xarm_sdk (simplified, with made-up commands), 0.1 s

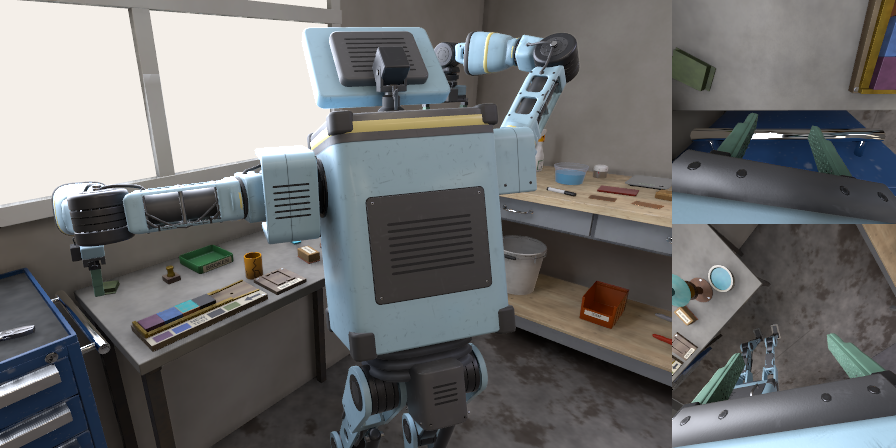R 397 -312 416, 0 0 -100, 0 -100 0, 110. L 265 704 94, -2 6 -100, -96 -28 0, 68. Base. Camera -817 360 584, 91 -24 -34, -26 -97 -3
right.set_servo_cartesian([397.3, -311.8, 416.3, -179.9, -0.1, -0.1])
right.set_gripper_position(850)
left.set_servo_cartesian([265.5, 704.3, 94.0, -180.0, 3.5, -73.7])
left.set_gripper_position(527)
base.move(0.0, 0.0, 0.0)

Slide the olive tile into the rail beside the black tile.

right.set_servo_cartesian([397.6, -311.9, 415.7, -180.0, -0.1, -0.1])
left.set_servo_cartesian([317.6, 711.9, 87.4, -179.8, 5.1, -78.7])
